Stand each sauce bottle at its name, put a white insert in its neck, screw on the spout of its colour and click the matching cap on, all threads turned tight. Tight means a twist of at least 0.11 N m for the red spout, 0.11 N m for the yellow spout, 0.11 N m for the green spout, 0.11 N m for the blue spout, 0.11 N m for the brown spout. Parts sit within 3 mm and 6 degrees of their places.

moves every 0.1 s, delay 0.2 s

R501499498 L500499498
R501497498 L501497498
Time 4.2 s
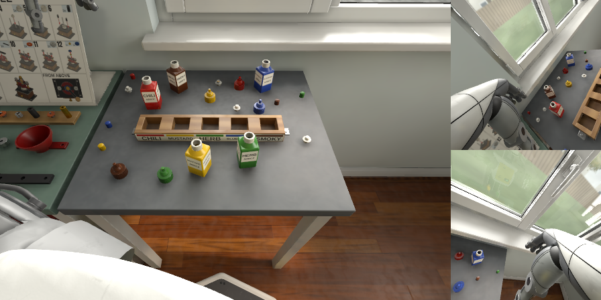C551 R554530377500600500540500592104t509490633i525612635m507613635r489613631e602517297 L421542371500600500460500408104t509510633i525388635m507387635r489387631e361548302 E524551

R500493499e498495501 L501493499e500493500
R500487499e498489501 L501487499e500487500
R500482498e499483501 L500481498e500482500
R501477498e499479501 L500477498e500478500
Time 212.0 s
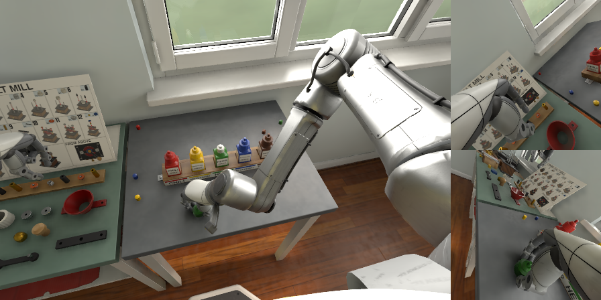C551 R479658321500600500415500553029t515527634i526573636m507573635r489543570e560557349 L384615329500600500501500400013t515470634i517429635m507453581r489456572e348521234 E487551

R501499499t501518495i499490497m500491497r500500497
Rt501518495r500500497
Rt501518495m499490497r500500497
Rt501519495r500501497
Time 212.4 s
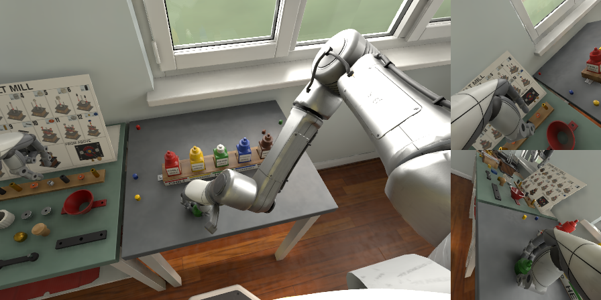C551 R479658320500600500415500553027t515529634i526572635m507572635r489544566e560557349 L384615329500600500501500400013t515470634i517429635m507453581r489456572e348521234 E487551

R501497500t501520495i498490498r500501497
R502484501500496501500t501520494r500501497
R502471503500488501500t501520494i498489497r500501498e507465502
R504465507500472500500t501520494e512449500
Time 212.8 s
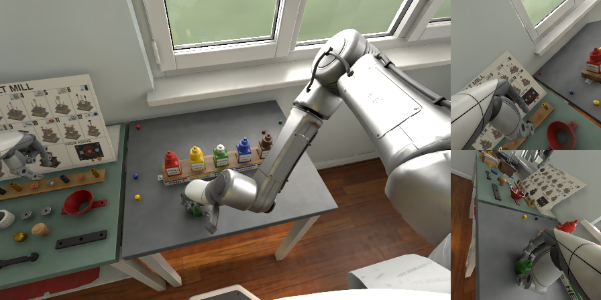C551 R479658321500600500415500553027t515529634i526572635m506572635r489544563e561555349 L384615329500600500501500400013t515470634i517429635m507453581r489456572e348521234 E487551

R505467511500457500500t501520494r500502499e518445498
R507473515500449500500t501520494
R508480516500447500500t501520494
R508485515499446500500t501520494
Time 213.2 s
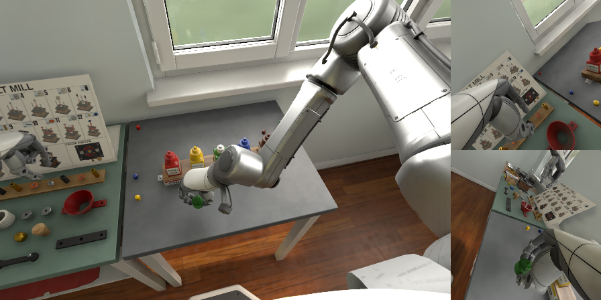C551 R480645324500600500401500511027t515529634i525572635m506572635r489546561e566535348 L384615329500600500501500400013t515470634i517429635m507453581r489456572e348521235 E487551

R508488515499446500500t501520494
R507491515500446499500t501520494
R507492515500446499500t501520494
R507492515500447499500t501520494
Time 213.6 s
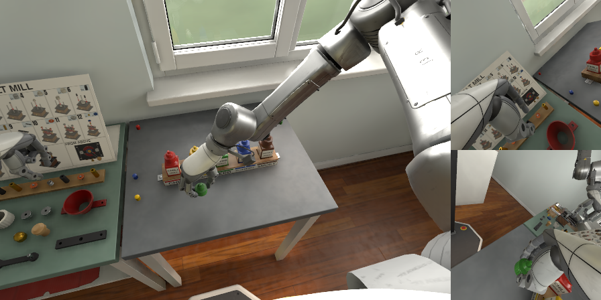C551 R483639330499600501420500440027t515529634i525572635m506572635r489547560e565532348 L384615329500600500501500400013t515470634i517429635m507453581r489456572e348521234 E487551

R507492515499447499500t501520494
R507493515500446499500t501520494
R506493514500446499500t501520494
R506493514500446499500t500520494
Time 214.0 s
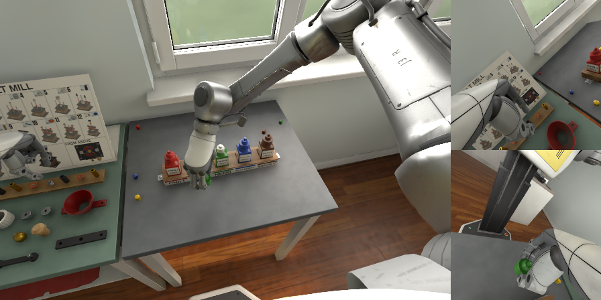C551 R486636336499600500482500402027t515529634i525572635m506572635r489547560e550533348 L384615329500600500502500400013t515470634i517429635m507453581r489456572e348521234 E487551

R506493514501446499500t500520494e454492492
R506493514501446499500t500520494
R507492514501446499500t500520494
R507492515501446499500t500520494
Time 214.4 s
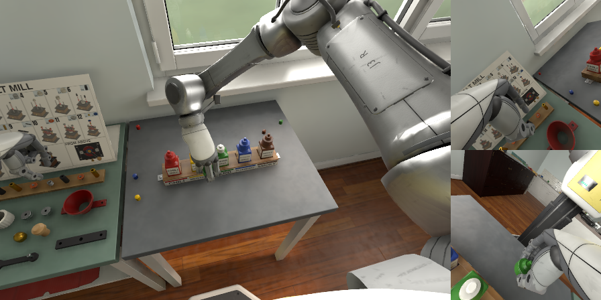C551 R488634342499600500554501416027t515529634i525572635m506572635r489547560e534530346 L384615328500600500502500400013t515470634i517429635m507453581r489456572e348521234 E487551

R507493515501446499500t500520494
R507493514501446499500t500520494e479478489
R507493514501446499500t500520494e485474489
R507492514501446499500t500520494
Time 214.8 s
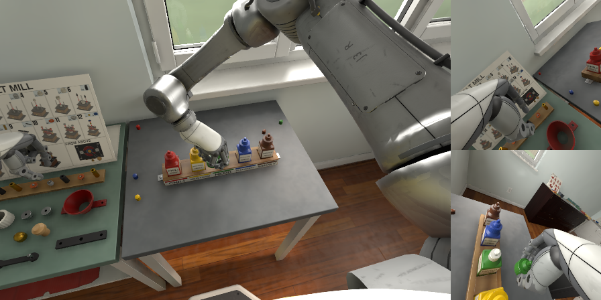C551 R490631349499600499597501476027t515529634i525572635m506572635r489547560e526523342 L384615329500600500501500400013t515470634i517429635m507453581r489456572e348521234 E487551

R507492514501446500500t500520494
R507492515501446500500t500520494
R507493515501446500500t500520494
R507493514501446500500t500520494e515475494
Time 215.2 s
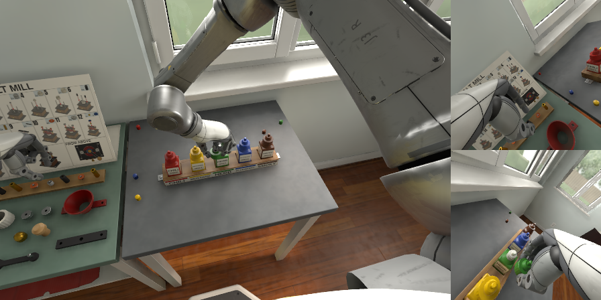C551 R493628355499600499587501549027t515529634i525572635m506572635r489547560e526511339 L384615329500600500501500400013t515470634i517429635m507453581r489456572e348521234 E487551

R507494513501447500500t499520494e527481499
R506498511501453500500t499520494e536494506
R505505510500462500500t499520494
R504506506500477500500t499520494
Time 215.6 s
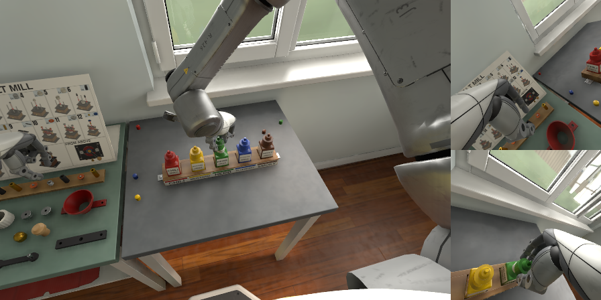C551 R495626361500600500531500595027t515529634i525572635m506572635r489547560e537504339 L384615329500600500501500400013t515470634i517429635m507453581r489456572e348521235 E487551

Rt499520494
Rt499520494m501490497
Rt499520494
Rt499520494
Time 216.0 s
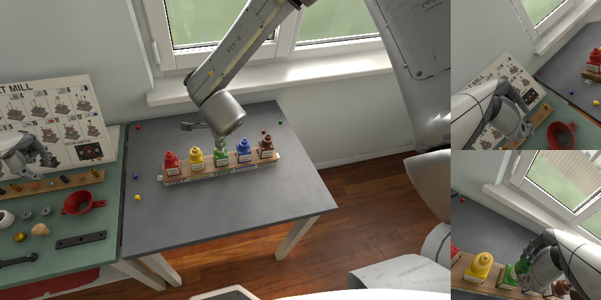C551 R496628363500600499504501600027t515529634i525572635m506572635r489547560e541504340 L384615329500600500501500400013t515470634i517429635m507453581r489456572e348521234 E487551

R502503499t499520494
R502507499t499520494m499490496
R501511499t499520494
R501512499t499520494
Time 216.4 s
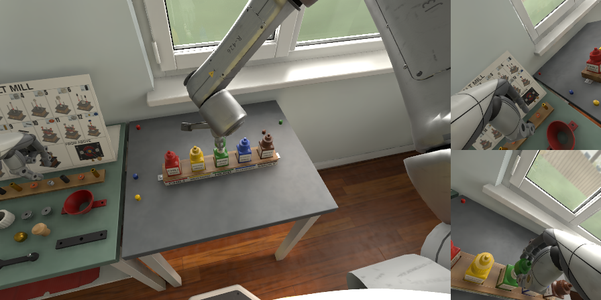C551 R496629363500600500504500600027t515529634i526572635m507572635r489547560e541505340 L384615329500600500501500400013t515470634i517429635m507453581r489456572e348521234 E487551

R501511499t499520494
R501509499501504500500t499520494
R501505499500523500500t499520494
R501501499500545500500t499520494
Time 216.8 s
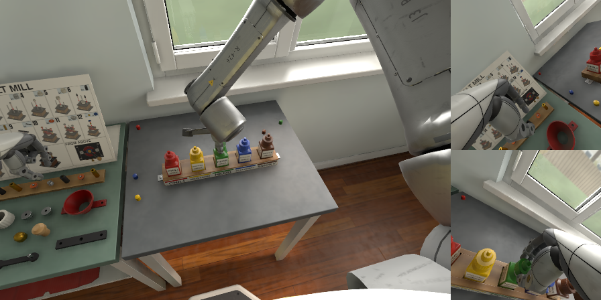C551 R496633363500600500504500600027t515529634i525572635m507571635r489547560e539510342 L384615329500600500501500400013t515470634i517429635m507453581r489456572e348521234 E487551

R500501499500558500500t499521494m500491497e478524503
R500501499500560500500t499521494
R500501499500560500500t499521494
R500501499500560501500t499521494
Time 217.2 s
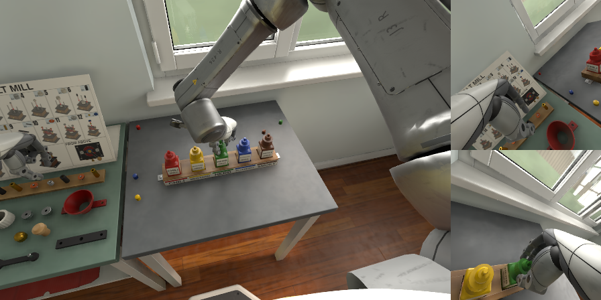C551 R496634363500600500562500579027t515529634i525571635m507571635r489547560e532517343 L384615329500600500502500400013t515470634i517429635m507453581r489456572e348521235 E487551

R500501500499561501500t499521494
R500501500499560501500t499521494
R500501500499560500500t499521494e507532506
R501501500500560500500t499521494
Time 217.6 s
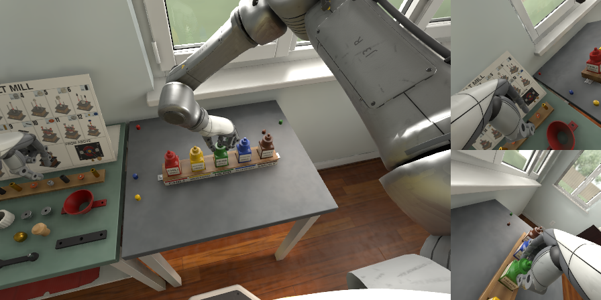C551 R496634363500600500600500506027t515529634i525571635m507571635r489547560e532530346 L384615329500600500502500400013t515470634i517429635m507453581r489456572e348521235 E487551

R501501500500560501500t499521494
R501501501500560501500t499521494
R502501501500561501500t499521494e532519505
R502501501500561501500t499521494
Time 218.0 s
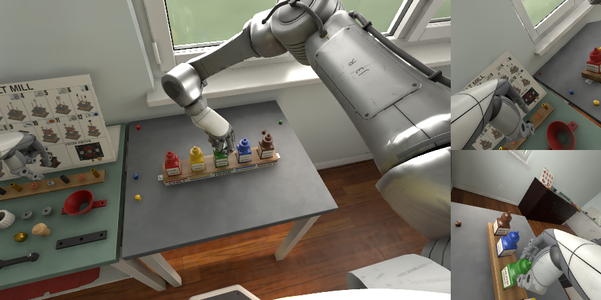C551 R496634363500600501571500430027t515529634i525572635m507571635r489547560e540540348 L384615329500600500501500400013t515470634i517429635m507453581r489456572e348521234 E487551

R502501501500561502500t499521494
R502501501500561502500t498521494
R502501501500561501500t498521494
R502501500500561501500t498521494e555496494 Le500501503
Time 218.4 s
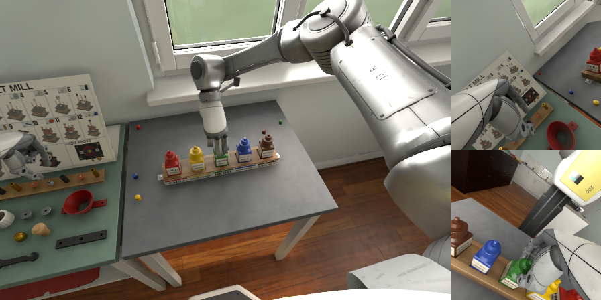C551 R496634363500600501494501400027t515529634i526572635m507571635r489547560e558543349 L384615329500600500501500400013t515470634i517429635m507453581r489456572e348521234 E487551

R502501500500561501500t498521494
R503501500500560502500t498521494
R503501500501561502500t498521494
R503501500501561501500t498521494
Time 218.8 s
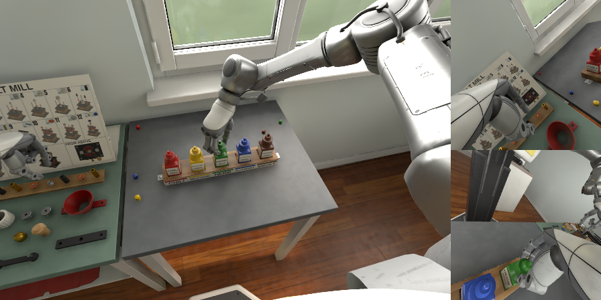C551 R495634363501600500422501438027t515529634i526572635m507571635r489547560e579540346 L384615329500600500501500400013t515470634i517429635m507453581r489456572e348521234 E487551

R502501499500561501500t498521494
R500501499500561501500t498521494
R499500499500561501500t498521494i499490498e461458502
R500500500501561501500t498521494e463476504
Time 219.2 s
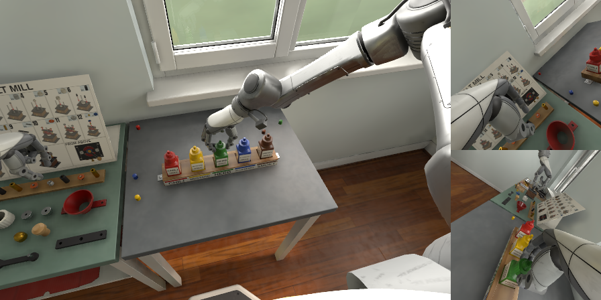C551 R496635363500600499402500518027t515529634i526571635m507571635r489547560e582526343 L384615329500600500501500400013t515470634i517429635m507453581r489456572e347521235 E487551

R503501500501560500500t498521494e478505506
R504502499501560499500t498521494e490533509
R504502498500561498500t498521494e487544511
R504502498500561498500t498521494e471533511
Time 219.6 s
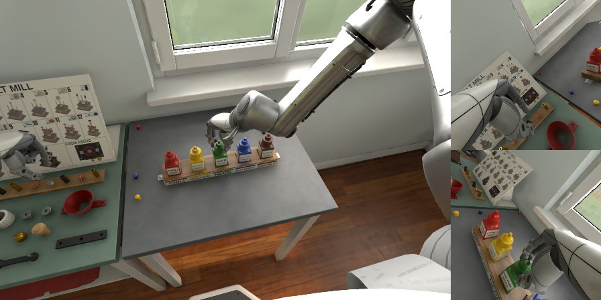C551 R495634364498600499448500586027t515529634i526571635m507571635r489547560e573524346 L384615329500600500501500400013t515470634i517429635m507453581r489456572e348521235 E487551

R501502498500560498500t498521494e456520509
R500502498501556498500t498521494
R501501497501537498500t498521494
Rt498521494
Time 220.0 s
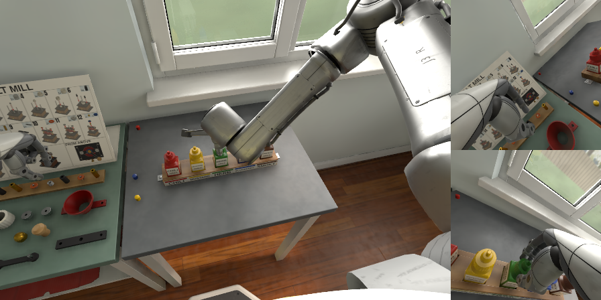C551 R495635363498600499529501596026t515529634i526571635m507571635r489547560e560535349 L384615329500600500502500400013t515470634i517429635m507453581r489456572e348521235 E487551

R502501499t498521494
Rt498521494i498490497
Rt499516496i498493498m500493498
Rt499505499i499497499m500498499
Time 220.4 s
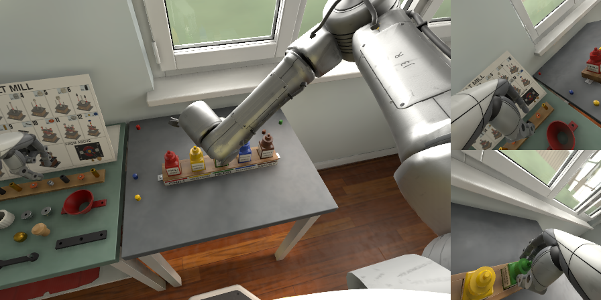C551 R495635363499600500550500587026t515529634i526571635m507571635r489547560e557536349 L384615329500600500501500400013t515470634i517429635m507453581r489456572e348521234 E487551

Rt500499500i501500500m500501500
Ri500501500
Rt500499500i500501500
Rm500501500
Rt500497500i500503500m500503500
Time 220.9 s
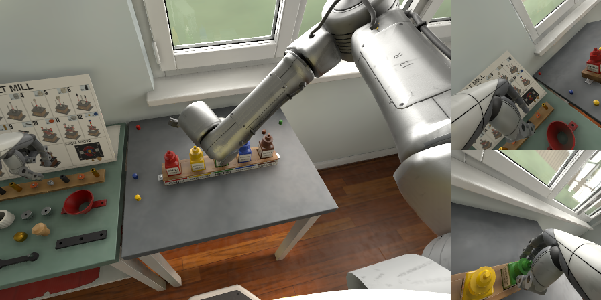C551 R496635363500600500550500587030t515527634i527573636m507573635r489547560e557536349 L384615329500600500501500400013t515470634i517429635m507453581r489456572e348521234 E487551

Rt499494500i500508500m500508500r500499503
Rm500506500r500499505
Rt500497500i499504500r500499506
R501499500500497500500i499500500r500499506
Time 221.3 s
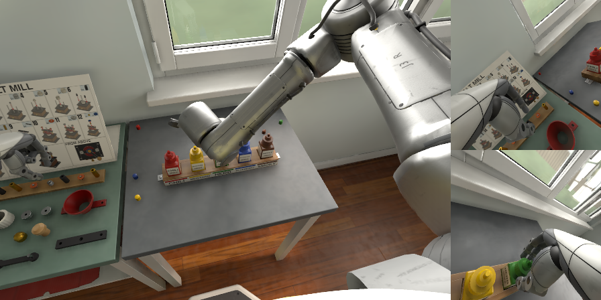C551 R496635363500600500550500587042t514522634i526580636m507579635r489546563e557536349 L384615329500600500501500400013t515470634i517429635m507453581r489456572e348521234 E487551

R501499501500478500500t500501500r500499505e514493499
R502498501500457500500r500498504
R502498500500444501500e543489494
R502498499500442501500
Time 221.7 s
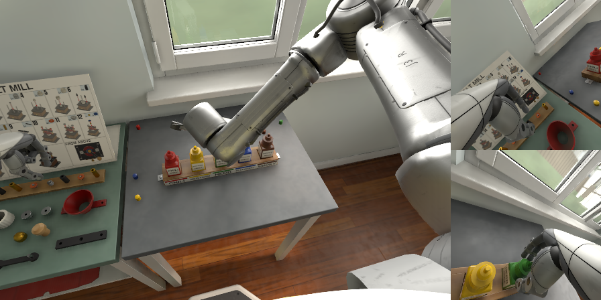C551 R496635363501600500523500597042t514522634i525580636m507580635r489544570e563534348 L384615329500600500501500400013t515470634i517429635m507453581r489456572e348521234 E487551

R501499499500441501500r500500501e546491490
R501499499500441501500
R501499499500441501500e531492490
R502499499500441501500
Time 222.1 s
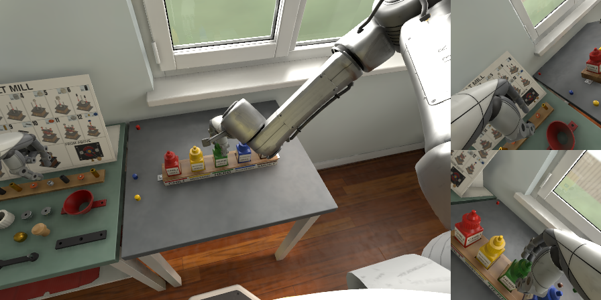C551 R495635363501600500445500583042t514522634i525580636m507580635r489544571e579530345 L384615329500600500501500400013t515470634i517429635m507453581r489456572e348521234 E487551

R502499499499441501500
R502499499499441501500
R501498499499441501500
R501498500499442500500
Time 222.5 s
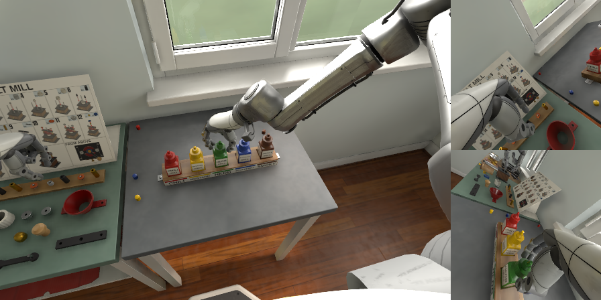C551 R495635363500600501401500516042t514522634i525580636m507580635r489544571e583527343 L384615329500600500501500400013t515470634i517429635m507453581r489456572e348521234 E487551

R500498500499441500500
R500499499499441500500e461521511
R500499499500441500500
R502499499500442499500e455524508
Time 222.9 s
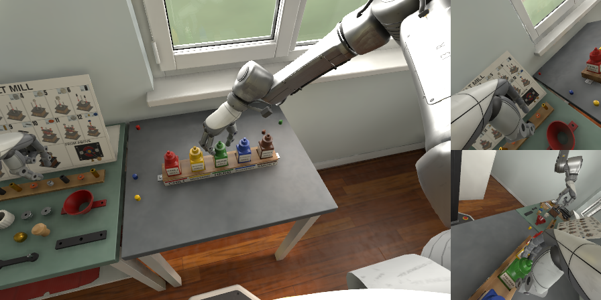C551 R495635363499600501421500438042t514522634i525580636m507580635r489544571e571531347 L384615329500600500501500400013t515470634i517429635m507453581r489456572e348521234 E487551

R501498499500442499500
R501500498500442499500
R500499499500441499500
R500499499500441498500
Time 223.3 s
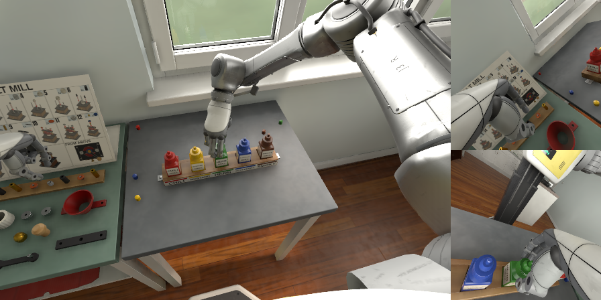C551 R496635363498600501491501400042t514522634i525580636m507580635r489544571e553537349 L384615328500600500502500400013t515470634i517429635m507453581r489456572e348521234 E487551

R500498499500441498500e456499494
R500499498501441499500e466496494
R500499498501442499500
R501498499501442499500
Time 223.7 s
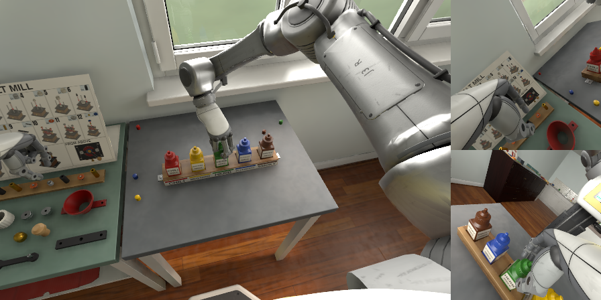C551 R496635363498600500567501426042t514522634i525580636m507580635r489544571e538536347 L384615328500600500501500400013t515470634i517429635m507453581r489456572e348521234 E487551

R501498499501441499500
R500498499501441499500
R500499499501441499500e486472491
R501499500501441499500
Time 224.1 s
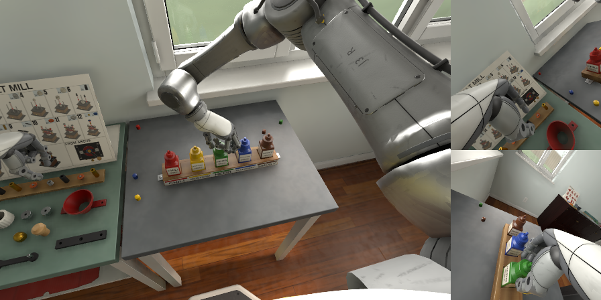C551 R496635363499600500600501498042t514522634i525580636m507580635r489544572e531527345 L384614329500600500501500400013t515470634i517429635m507453581r489456572e348521234 E487551

R501498499500442499500
R501498499500442499500
R501499499500442500500e514481498
R501499498500445500500t500502500i500498500m500498500e524487502
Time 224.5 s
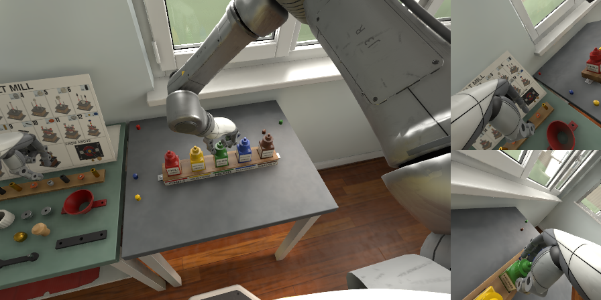C551 R496635364500600500570500572042t514522634i525580636m507580635r489544572e530516342 L384615329500600500501500400013t515470634i517429635m507453581r489456572e348521234 E487551

R501499498501464501500t501505500i500495500m500495500
R501499499501486501500i500495500
R500499499t501504500i500495500m500495500
R500499499t500499500i500495500m500495500
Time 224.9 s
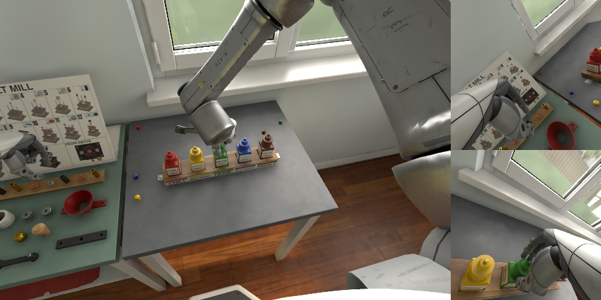C551 R496635363500600500524500597034t514525634i525576636m507576635r489544572e536512342 L384615329500600500501500400013t515470634i517429635m507453581r489456572e348521234 E487551

Ri500495500m500495500
Ri500494500m500495500
Ri500499500m500498500
Rt501510499i500497499m500498499r500500499
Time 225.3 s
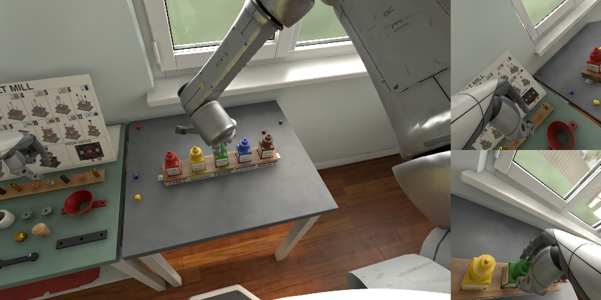C551 R496635363500600500525500597031t514524634i526571636m507570635r489544572e536512342 L384615329500600500502500400013t515470634i517429635m507453581r489456572e348521234 E487551

Rt502519496i499494498m500495498r500500497
Rt502524494i499489497m499491496
Rt501518495i499490497m499492496r500500497
Rt501513496i499492497m500493497r500500497
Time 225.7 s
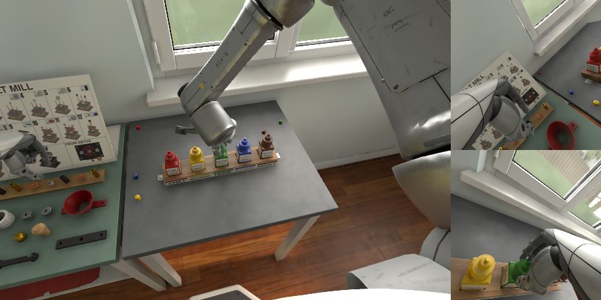C551 R496635363500600500525500597027t515527634i526571636m507570635r489544569e536512342 L384615329500600500501500400013t515470634i517429635m507453581r489456572e348521234 E487551

Rt501513497m500494498r500500497
Rt501514497r500500497
R501499499500504500500t501514497i498493498r500501497
R502500499500523500500t501514497r500501497
R502501499500545500500t501514497r500501497
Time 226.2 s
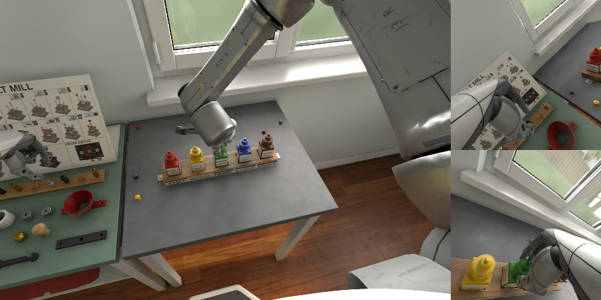C551 R496635363500600500525500597027t515527634i526570635m507570635r489544565e536512342 L384615329500600500501500400013t515470634i517429635m507453581r489456572e348521234 E487551

R501501499500558500500t501515496i499492498r500501497
R501501499500561500500t501518496i499491498m500493498
R500501499499561500500t501520495i499490497m500492497r500501499
R500501499499561501500t501520495i499489497m500491497e497533506
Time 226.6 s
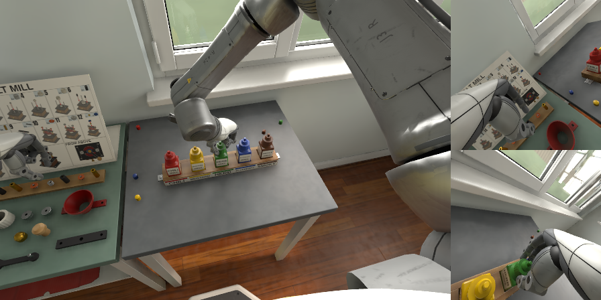C551 R496635363500600500577500564027t515527634i525570635m507570635r489545561e532521344 L384615329500600500502500400013t515470634i517429635m507453581r489456572e348521235 E487551

R500501499500561501500t501520495
R500501499500561500500t501520495
R500501499499561500500t501520495
R500501500499561501500t501520495
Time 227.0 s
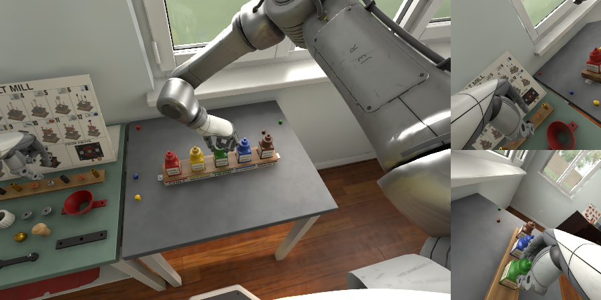C551 R496635363500600501599501484027t515527634i526570635m507570635r489546561e533533346 L384615329500600500501500400013t515470634i517429635m507453581r489456572e348521234 E487551

R500501501500561501500t501520495e526524506 Le500500502
R501501501500561501500t501520495
R501501501500561501500t501519495
R501501501500561501500t501519495
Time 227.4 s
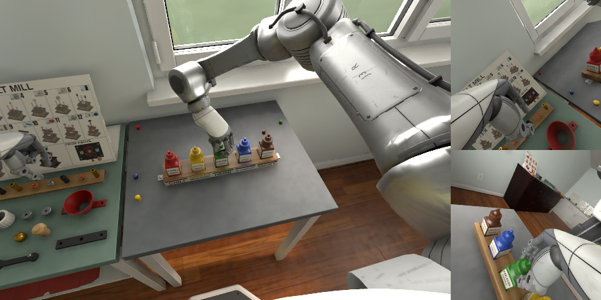C551 R495635363500600500553500415027t515527634i526571635m507570635r489546561e544542349 L384615329500600500501500400013t515470634i517429635m507453581r489456572e348521234 E487551

R501501501500561501500t501520495
R502501501500561501500t501520495e555499497
R502501501500562501500t501520495
R502501501500561501500t501520494m499491496
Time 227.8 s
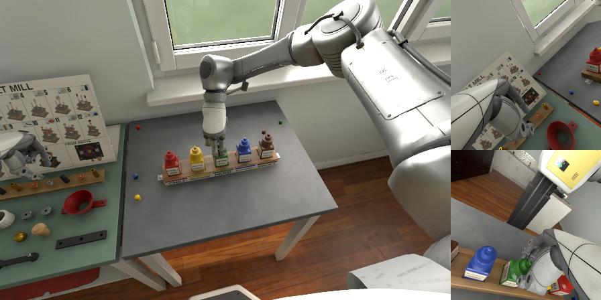C551 R495635363501600500471501404027t515527634i526571635m507570635r489546561e564544349 L384615329500600500501500400013t515470634i517429635m507453581r489456572e348521234 E487551

R503501501500561501500t501520494
R503501501501561501500t501520495
R503501500501561501500t501519495
R502501499501561502500t501519495
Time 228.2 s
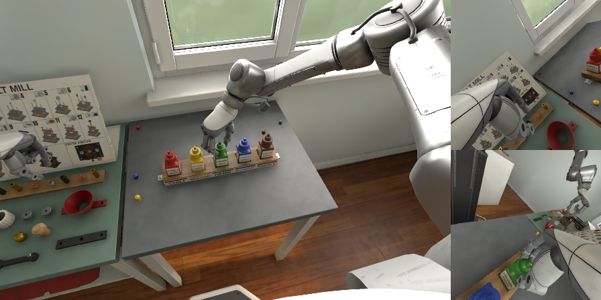C551 R495636364501600500409501459027t515528634i526571635m507570635r489546561e582538345 L384615329500600500501500400013t515470634i517429635m507453581r489456572e348521234 E487551

R501500499500562502500t500520494
R500500500500561501500t501520494m500492497e464460502
R501500501501561500500t500520494e469484504
R504501500501561499500t500520494e485513506
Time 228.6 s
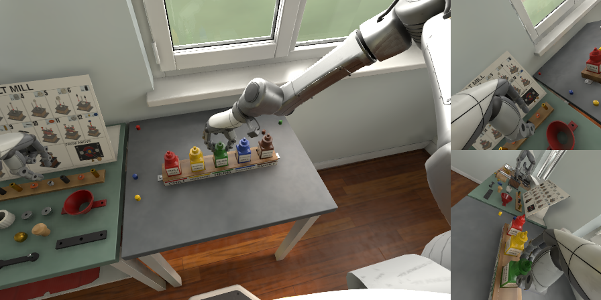C551 R495636364499600499409500542027t515527634i526570635m506569634r489546561e577522344 L384615329500600500501500400013t515470634i517429635m507453581r489456572e347521235 E487551

R505501498501561499500t501521494e494538509
R506502497501561498500t500521494e483539511
R504501497500561498500t500521495e464528510
R501501497501559498500t500520495e453519508
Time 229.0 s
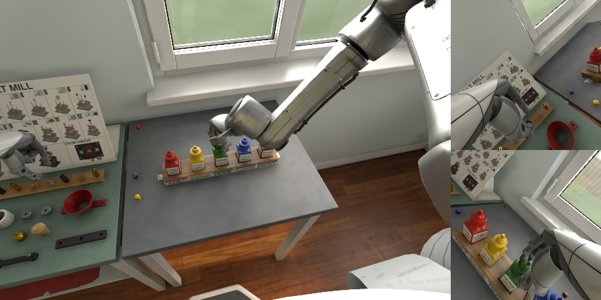C551 R496635364498600499472501596027t515527634i526570635m507569634r489546561e572531347 L384614329500600500502500400013t515470634i517429635m507453581r489456572e348521235 E487551

R501500497501546498500t500521494
R501500497501531498500t500521494
R501500498500516499500t500521495m500493498
R501500499t500521495
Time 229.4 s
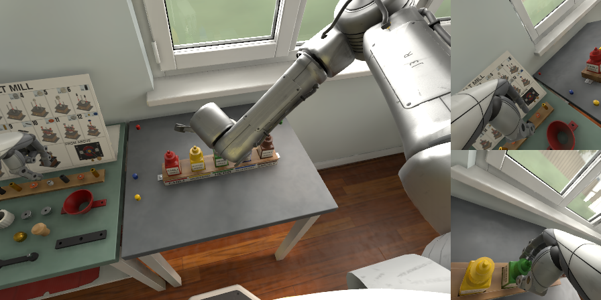C551 R496635363499600499542501591027t515527634i527570635m507569634r489546561e559536349 L384615329500600500502500400013t515470634i517429635m507453581r489456572e348521234 E487551

Rt500521494i497490497
Rt500521494
R502500500501502500500t500520494
R502501500501511500500t500520494e492502501
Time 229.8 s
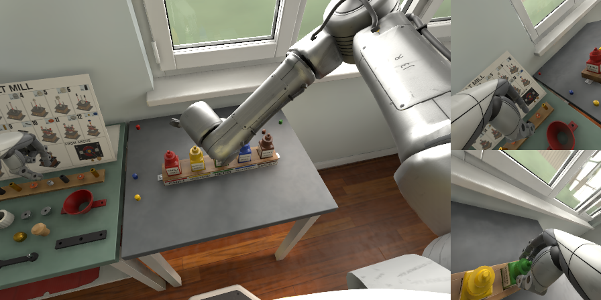C551 R496635363500600500550501587027t515527634i527570635m507570635r489546561e558537349 L384614329500600500501500400013t515470634i517429635m507453581r489456572e348521234 E487551

R503502499500518500500t500520494
R502502499500515500500t501521494
Rt501521494m499492497
Rt501521494
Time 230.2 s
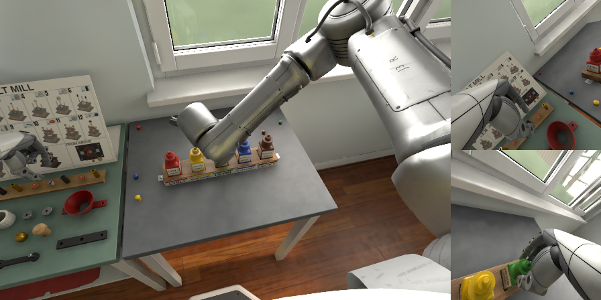C551 R496637363499600500562500578027t515527634i526569635m507569635r489546561e555539349 L384616329500600500502500400013t515470634i517429635m507453581r489456572e348522235 E487551

Rt501521494
Rt500516496i498493498m500494498 L503500500
Rt500505499i499498499m500498499 L514508500500499500500
R503499499t500499500i500501500m500501500 L526517500500497500500
